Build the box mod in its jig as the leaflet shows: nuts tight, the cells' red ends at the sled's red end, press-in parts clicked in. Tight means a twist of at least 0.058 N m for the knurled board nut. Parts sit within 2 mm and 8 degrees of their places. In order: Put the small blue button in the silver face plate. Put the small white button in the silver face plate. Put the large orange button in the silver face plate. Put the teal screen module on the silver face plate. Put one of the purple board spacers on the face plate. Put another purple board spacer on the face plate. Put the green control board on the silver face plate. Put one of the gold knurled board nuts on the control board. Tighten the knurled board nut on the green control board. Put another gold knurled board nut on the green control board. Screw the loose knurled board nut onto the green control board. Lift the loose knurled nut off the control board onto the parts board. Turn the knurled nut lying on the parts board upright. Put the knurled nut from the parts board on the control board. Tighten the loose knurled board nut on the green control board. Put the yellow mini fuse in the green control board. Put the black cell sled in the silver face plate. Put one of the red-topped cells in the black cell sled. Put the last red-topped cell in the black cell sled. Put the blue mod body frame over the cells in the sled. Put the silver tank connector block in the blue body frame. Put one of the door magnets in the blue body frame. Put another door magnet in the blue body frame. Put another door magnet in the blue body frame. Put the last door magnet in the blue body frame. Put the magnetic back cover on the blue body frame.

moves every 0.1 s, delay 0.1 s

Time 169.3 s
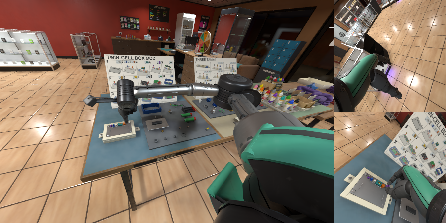C536 R460585347498600503465497594000t515537623i516557625m507544568r490541561l478540555e555533333 L365524246500600499595500470096t515512623i521394624m504394625r487393622l472396602e391525169 E460530

R501504500
R500504500
R500504500
R500503500
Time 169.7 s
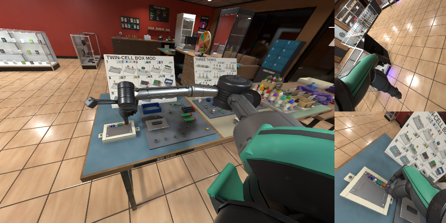C536 R460586347498600503465496594000t515537624i516557625m507544568r490541561l478540555e555534333 L365524246500600499595500470096t515512623i521394624m504394625r487393622l472396602e391525169 E460530

hold
hold
hold
Rt500501500i500499500
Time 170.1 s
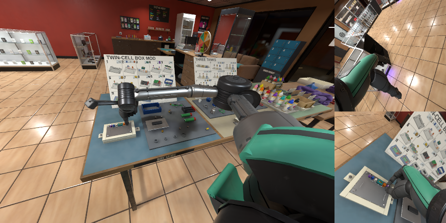C536 R460587347498600503465496594000t515537624i516557625m507544568r490541561l478540555e555534333 L365524246500600499595500470096t515512623i521394624m504394625r487393622l472396602e391525169 E460530

Rt499500500i500499500
Rt500499500i500501500
Rt500498500i500502500
hold
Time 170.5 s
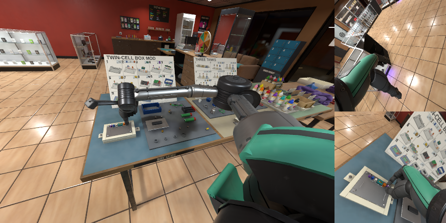C536 R460587347498600503465496594000t515536624i516557625m507544568r490541561l478540555e555534333 L365524246500600499595500470096t515512623i521394624m504394625r487393622l472396602e391525169 E460530

hold
Rt500498500i499502500m500500502r500500502l500500502
Rt500498500i499502500m500499503l501499502
Rt500498500i499502500m500499504r500500503l501499503
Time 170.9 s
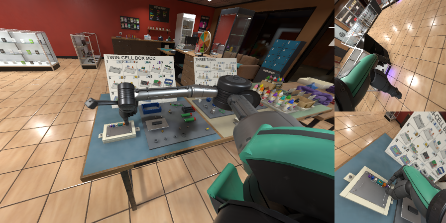C536 R460587347498600503465496594003t515534624i516559625m507544569r490541562l478540556e555534333 L365524246500600499595500470096t515512623i521394624m504394625r487393622l472396602e391525169 E460530

Rl500500502
Ri500501500m500500502r500500502l500500502
Rm499501502r500500502
hold
R500496500r500499501
R500489500
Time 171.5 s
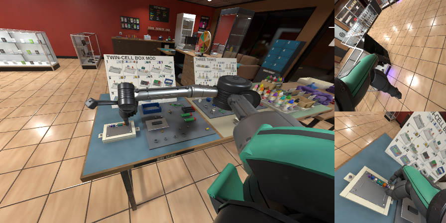C536 R460587347498600503465496594005t515532624i516561625m506544574r490541565l478539559e555534333 L365524246500600499595500470096t515512623i521394624m504394625r487393622l472396602e391525169 E460530

R505484503t500497500i499503500
R514485510500501500500
R525489520e526496495
R536493529500502500500e536496491
